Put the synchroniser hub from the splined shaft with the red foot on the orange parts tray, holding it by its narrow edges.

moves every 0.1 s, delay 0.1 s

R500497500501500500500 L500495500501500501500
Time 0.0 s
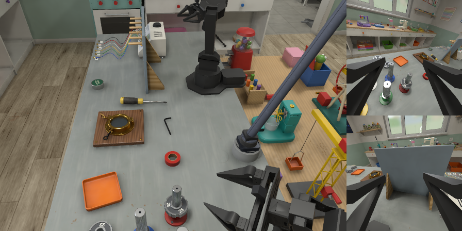C542 R509621560411520459459505591066 L521616324418530548548491587066

L499495503497502503500
L497497507490506505500
L494501514480512509500
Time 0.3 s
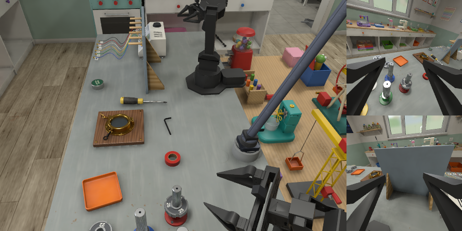C542 R509621560411520459459506591066 L520616324418530548548493587066

L492506522470519512500
L491509526463522514500
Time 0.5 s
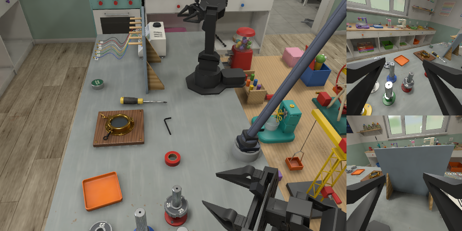C542 R509621560411520459459506591066 L520617326420533550554505584066

L490512527460524514500
L491512528459525514500
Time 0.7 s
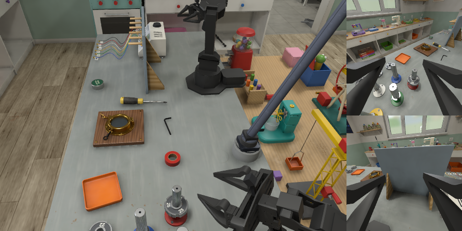C542 R509621560411520459459506591066 L518621330424539552563526573066

L490512526459525515500
L490513525459525515500
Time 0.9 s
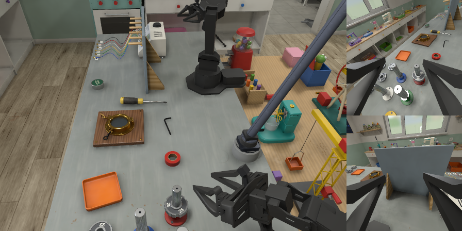C542 R509621560411520459459506591066 L517624334428546552570546555066

L490514525459526515500
L490515524459526515500
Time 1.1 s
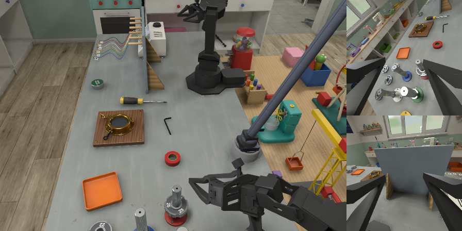C542 R509621560411520459459506591066 L515628338432553551572562532066

L489516524458525515500
L490517523458525516500
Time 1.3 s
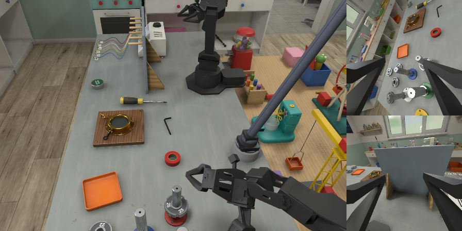C542 R509621560411520459459506591066 L514632341435559547569572506066

L490518523458526516500
L490518521459526516500
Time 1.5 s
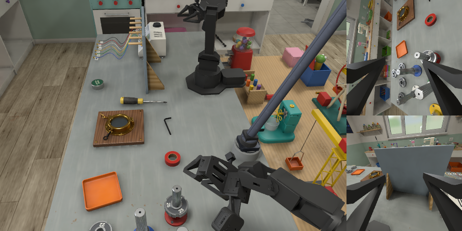C542 R509621560411520459459506591066 L513636345436565541563575479066

L490519519459526516500
L491521517459525515500
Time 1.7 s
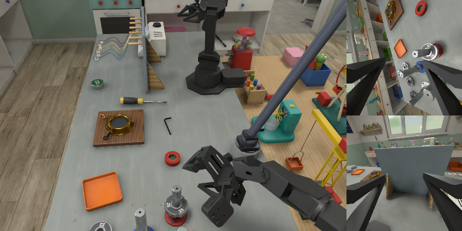C542 R509621560411520459459506591066 L512640347436569534552571453066

L492525514458525515500
L493526512458525515500
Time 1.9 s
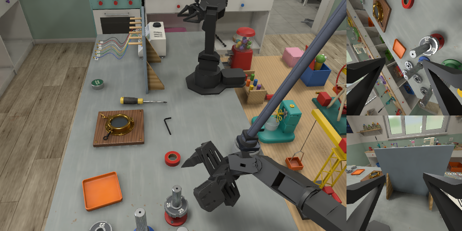C542 R509621560411520459459506591066 L510645349435572526539561431066

L493526510458526515500
L494527508458525514500
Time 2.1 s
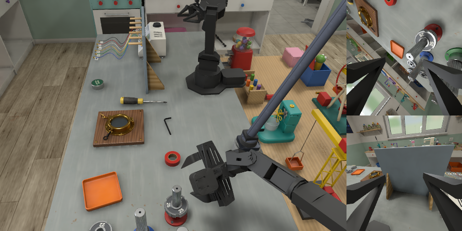C542 R509621560411520459459506591066 L509650351433572519524545414066

L495528505459525514500
L496525503467520511500
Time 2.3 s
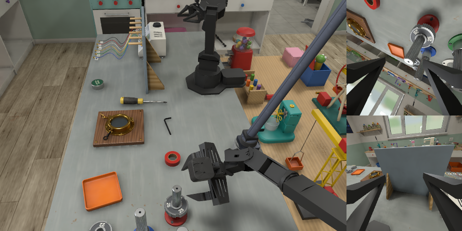C542 R509621560411520459459506591066 L508655352429570511509525404066

L497521502479513508500
L498515501489507505500
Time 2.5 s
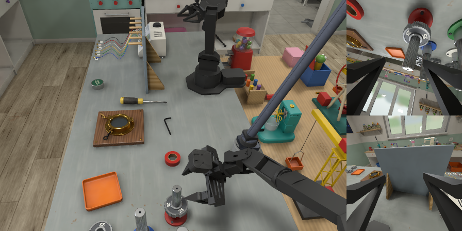C542 R509621560411520459459506591066 L508659352426567507497507400066

L499509501
hold
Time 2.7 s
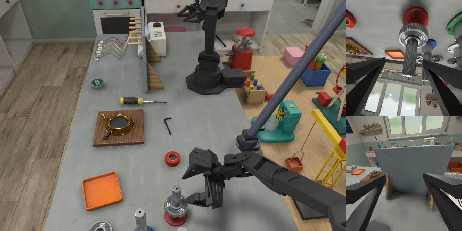C542 R509621560411520459459506591066 L507662352425566505494501400066

hold
hold
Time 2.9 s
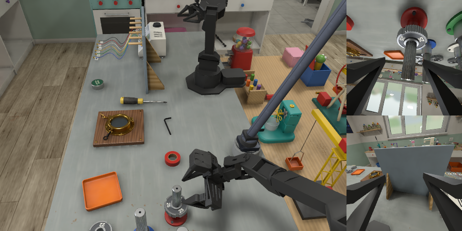C542 R509621560411520459459506591066 L507663352425566505494500400066

L499499502
L494502501499500502500
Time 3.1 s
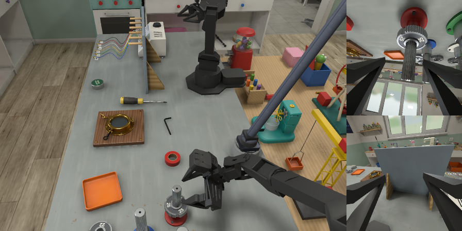C542 R509621560411520459459506591066 L507663352425566505494500400066

L486505499498499505500
L474511495496497508500
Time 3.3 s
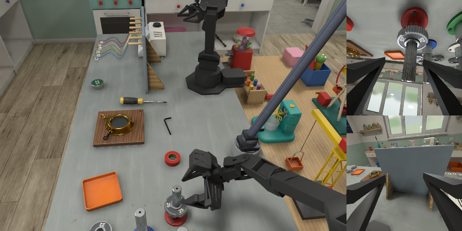C542 R509621560411520459459506591066 L506664352424565505494499400066

L465515493494495511500
L464521492494495511500
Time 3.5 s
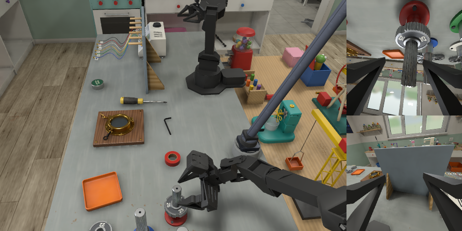C542 R509621560411520459459506591066 L502666351421561501496497400066

L469524494494497509500
L478522496496499506500
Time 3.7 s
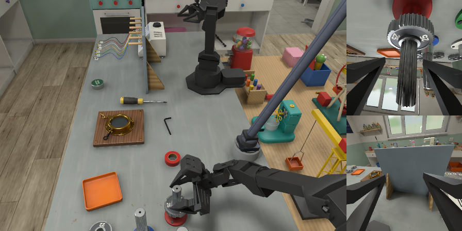C542 R509621560411520459459506591066 L496670350418557497500494400066

L486517497
L493511498499500502500
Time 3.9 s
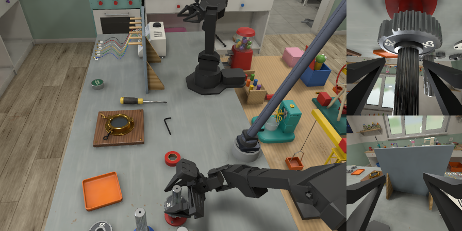C542 R509621560411520459459506591066 L494674350417555496500492400066

L496505499
hold
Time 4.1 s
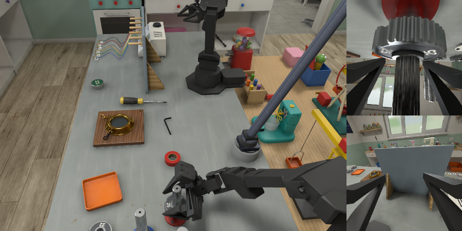C542 R509621560411520459459506591066 L493675350416555496500492400066

hold
hold
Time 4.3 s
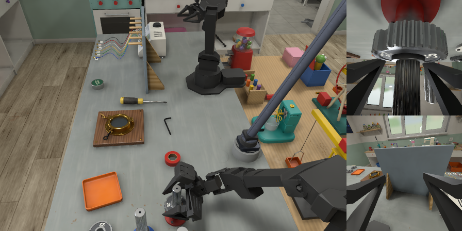C542 R509621560411520459459506591066 L493675350416555496500491400066

L498501498
L498503497
L500504496
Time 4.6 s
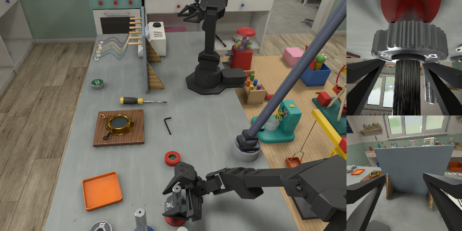C542 R509621560411520459459506591066 L493676350416555496500491400066

L503504497
L505502499
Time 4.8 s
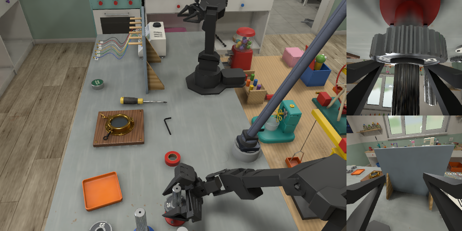C542 R509621560411520459459506591066 L494677349416555495500491400066

L506499501
hold
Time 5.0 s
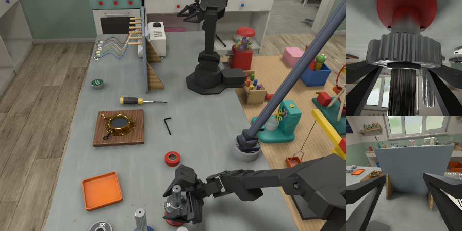C542 R509621560411520459459506591066 L494677349416555495501492400066

hold
hold
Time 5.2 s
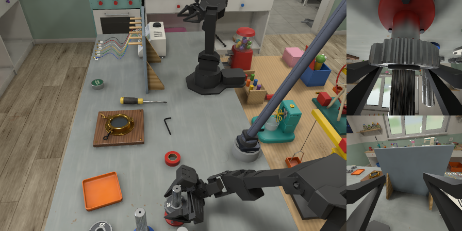C542 R509621560411520459459506591066 L495678349416555495500491400066

L501497501501500502500
hold
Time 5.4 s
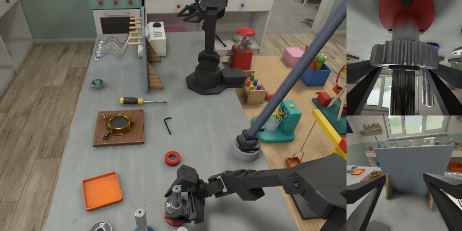C542 R509621560411520459459506591066 L495678349416555495501491400066

hold
L503500501
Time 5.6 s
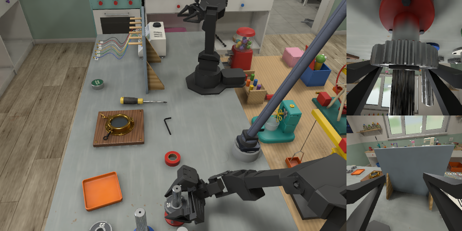C542 R509621560411520459459506591066 L495677349416554495501492400066

L505502501499501500500
L506503501
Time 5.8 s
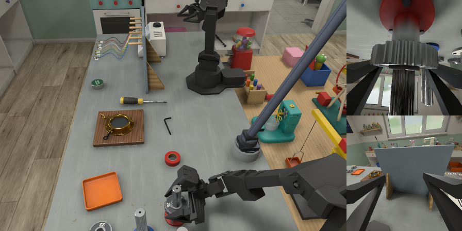C542 R509621560411520459459506591066 L495678349416554495501492400066

L506503501
hold
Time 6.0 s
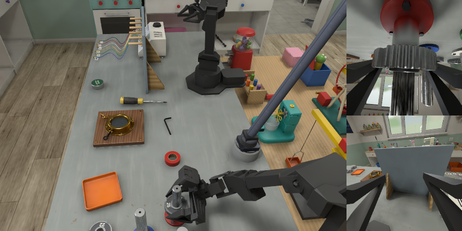C542 R509621560411520459459506591066 L496678349416554495501492400066

hold
hold
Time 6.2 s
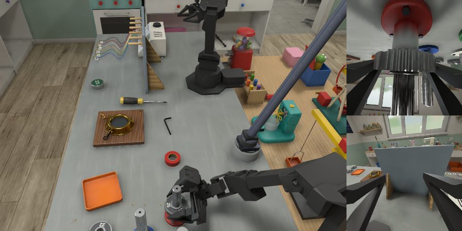C542 R509621560411520459459506591066 L497678349416554495500491400066

L502500500500500501460
L502499500500500501460
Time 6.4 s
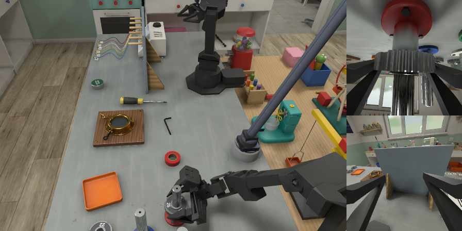C542 R509621560411520459459506591066 L497679349416554495500491400065

L501499500500500500490
L501500500500500500490
L501500500500500500490
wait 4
L501497501
L500494502501500501500
L498489504502500502500
L497483506504500502500
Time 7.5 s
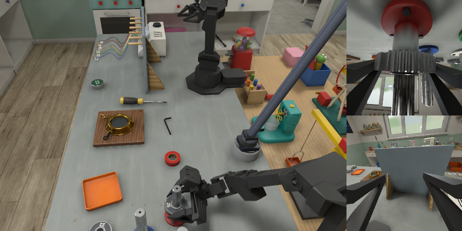C542 R509621560411520459459506591066 L497679349416554495500491400064

L497475506504500503500
L496468506
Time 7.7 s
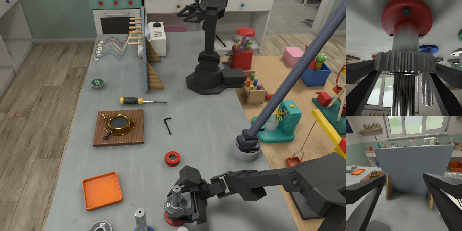C542 R509621560411520459459506591066 L497678349416554495500491400065

L496464506
L496463506
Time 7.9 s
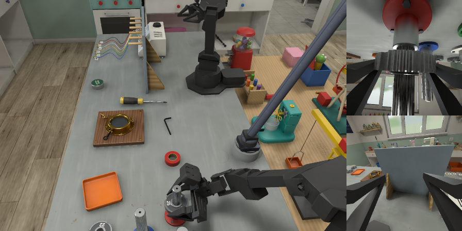C542 R509621560411520459459506591066 L497674349416554495500491400064

L496462506
L496462506
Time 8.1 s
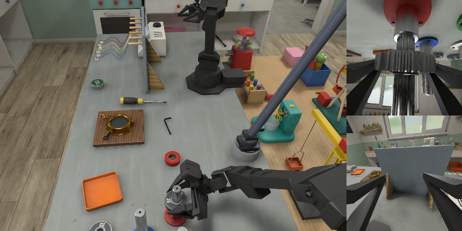C542 R509621560411520459459506591066 L497671349416554495500491400064

L496461506
L495461506
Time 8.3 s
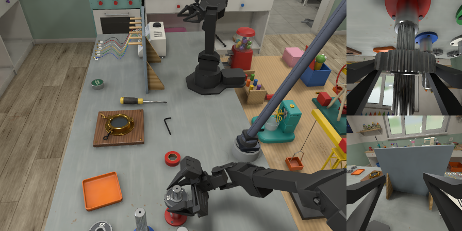C542 R509621560411520459459506591066 L497667349416554495500491400064

L495460506505500503500
L494459506
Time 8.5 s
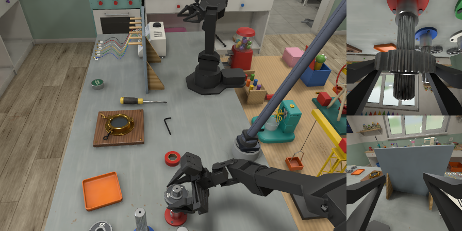C542 R509621560411520459459506591066 L497664349416555495500491400064

L494458505
L494458505
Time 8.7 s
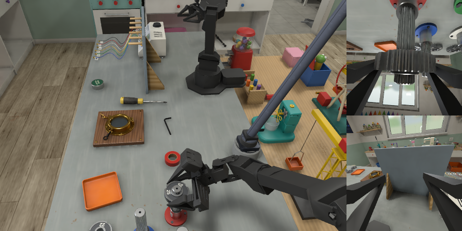C542 R509621560411520459459506591066 L497660349417555495500491400064

L494458505
L494457505
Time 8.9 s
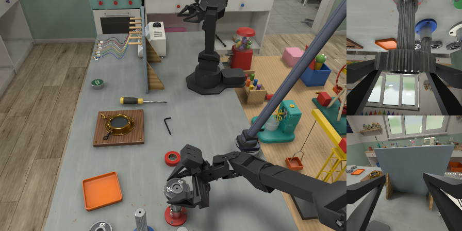C542 R509621560411520459459506591066 L497657349417555495500491400064

L494457504
L493457504
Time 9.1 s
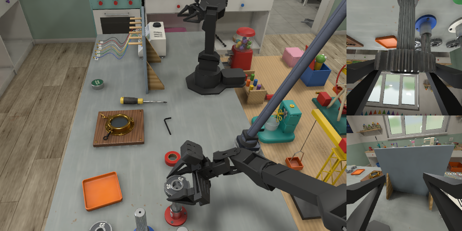C542 R509621560411520459459506591066 L497653350417555495500491400064

L488460504504499504500
L479464505503497503500
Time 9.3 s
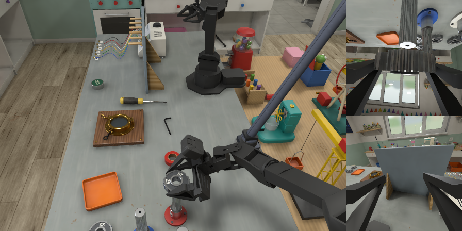C542 R509621560411520459459506591066 L496649350416555496499492400064

L463469510502495503500
L448475515502494503500
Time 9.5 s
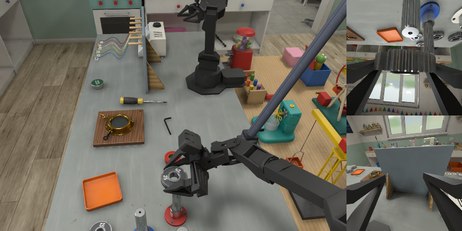C542 R509621560411520459459506591066 L493645351416554495501492400064

L436483519501493503500
L431486521502493503500
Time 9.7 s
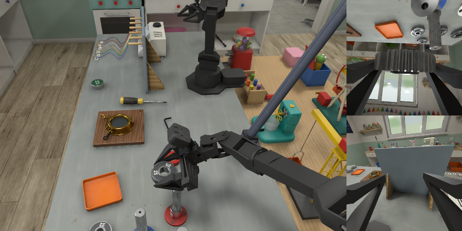C542 R509621560411520459459506591066 L484644354417554491505491400064

L429487522502492503500
L428488523503493503500
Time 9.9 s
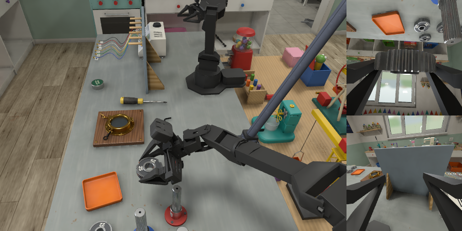C542 R509621560411520459459506591066 L474644357417554488509491401064

L429493523503492504500
L430499522503493504500
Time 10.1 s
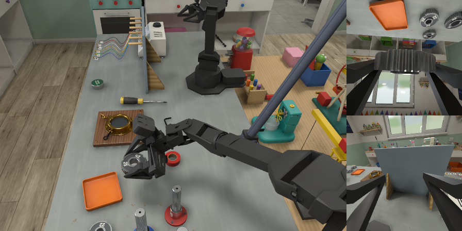C542 R509621560411520459459506591066 L463645361418554484513492401064

L435511520503493505500
L441521518502493505500
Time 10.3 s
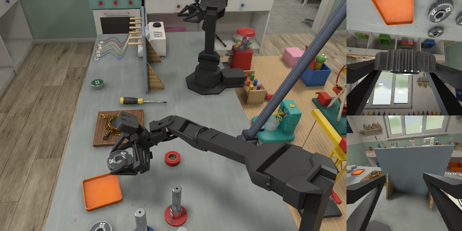C542 R509621560411520459459506591066 L453648364418554481517492402064

L451532515502493505500
L462540512502494504500
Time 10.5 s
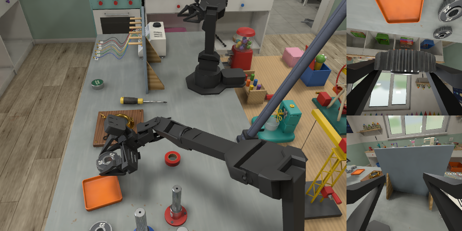C542 R509621560411520459459506591066 L446656367419554478521492403064

L473544507
L481543504501498503500
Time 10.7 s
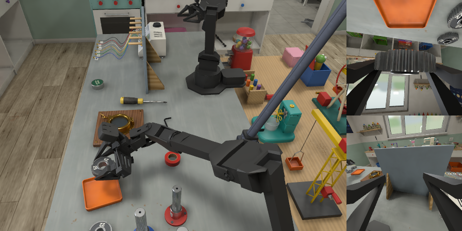C542 R509621560411520459459506591066 L442666368420554476524492403064

L486531503
L488517503
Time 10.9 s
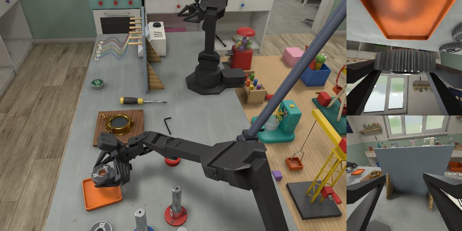C542 R509621560411520459459506591066 L441675368420555475525492403064

L489502503
L490492503
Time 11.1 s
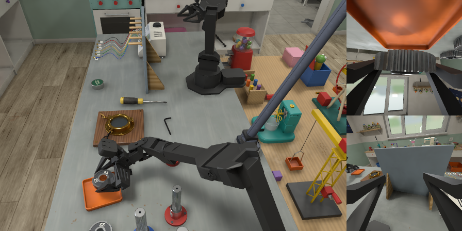C542 R509621560411520459459506591066 L440680368420555475525491403064

hold
hold
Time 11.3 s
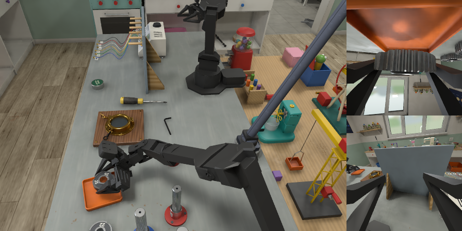C542 R509621560411520459459506591066 L440681368420555475524491403064

hold
L487482502
L483483502503499505500
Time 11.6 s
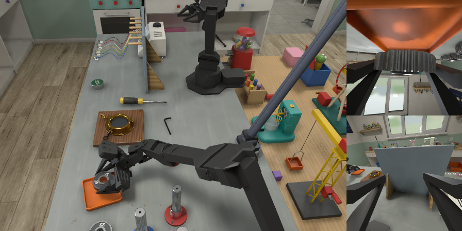C542 R509621560411520459459506591066 L440681369420554475524491403064

L479491500
L478499497
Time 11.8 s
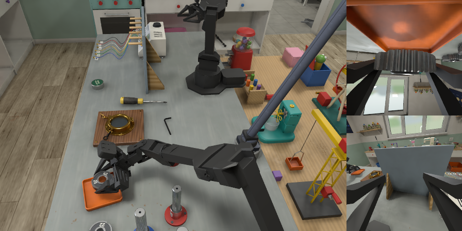C542 R509621560411520459459506591066 L438681369420554475525492403064

L481504497
L485503498
